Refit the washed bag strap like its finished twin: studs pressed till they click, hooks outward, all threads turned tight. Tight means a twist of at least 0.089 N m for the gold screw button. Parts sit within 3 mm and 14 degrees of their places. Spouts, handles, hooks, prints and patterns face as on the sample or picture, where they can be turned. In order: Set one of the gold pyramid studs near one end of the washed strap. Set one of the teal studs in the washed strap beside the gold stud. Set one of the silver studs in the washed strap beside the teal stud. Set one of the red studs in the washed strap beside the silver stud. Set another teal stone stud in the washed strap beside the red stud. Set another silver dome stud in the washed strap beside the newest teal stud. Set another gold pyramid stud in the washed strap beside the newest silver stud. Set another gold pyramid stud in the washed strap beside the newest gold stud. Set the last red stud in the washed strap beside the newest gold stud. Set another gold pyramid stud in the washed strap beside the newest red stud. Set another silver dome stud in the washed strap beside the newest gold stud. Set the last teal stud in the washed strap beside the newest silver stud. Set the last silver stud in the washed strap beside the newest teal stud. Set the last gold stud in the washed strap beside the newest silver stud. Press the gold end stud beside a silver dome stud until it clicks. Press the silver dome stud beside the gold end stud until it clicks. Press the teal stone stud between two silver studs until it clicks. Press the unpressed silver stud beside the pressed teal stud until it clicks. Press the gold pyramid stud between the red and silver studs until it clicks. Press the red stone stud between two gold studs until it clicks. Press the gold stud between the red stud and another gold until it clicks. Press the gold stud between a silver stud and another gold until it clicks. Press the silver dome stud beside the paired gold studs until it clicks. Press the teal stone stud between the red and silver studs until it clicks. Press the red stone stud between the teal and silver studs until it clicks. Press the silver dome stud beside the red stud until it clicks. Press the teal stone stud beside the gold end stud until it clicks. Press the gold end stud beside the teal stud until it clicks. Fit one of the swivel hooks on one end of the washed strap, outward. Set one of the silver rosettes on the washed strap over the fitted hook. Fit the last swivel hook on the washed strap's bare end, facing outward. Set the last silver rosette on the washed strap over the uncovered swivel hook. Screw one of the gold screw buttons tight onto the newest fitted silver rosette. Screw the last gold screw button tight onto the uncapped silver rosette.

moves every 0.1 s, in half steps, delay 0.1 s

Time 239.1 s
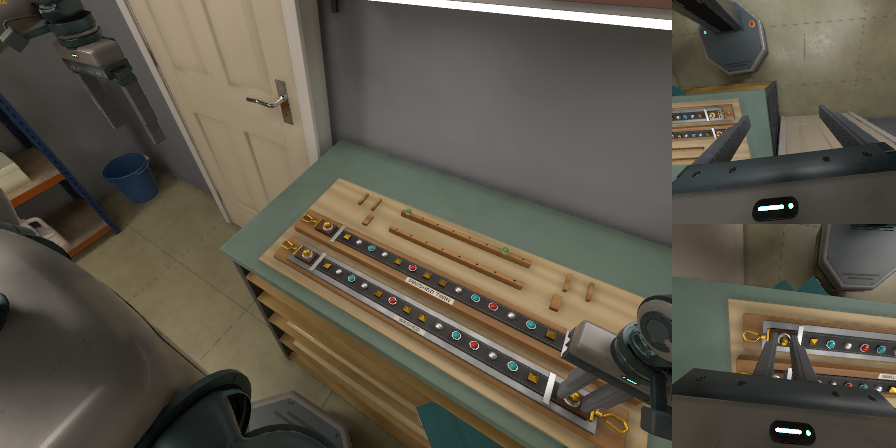C548 R591653287500600500411500545023e588573203 L396584399500600500414500551128e319551387

R499498498500538500477
R499498498500606500500
R499498498500636500500
R499498498499646498500
R501498497499648498500
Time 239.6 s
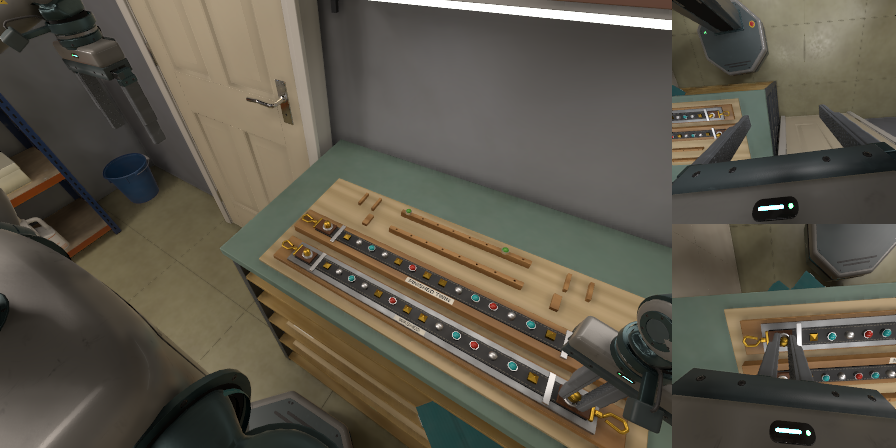C548 R591653287500600500440500580015e588573203 L396584399500600500414500551128e318551387

R501498497499648498500
R501498497500650500500
R501498495500650500500
R501498495500650500500
R501500495500648500500
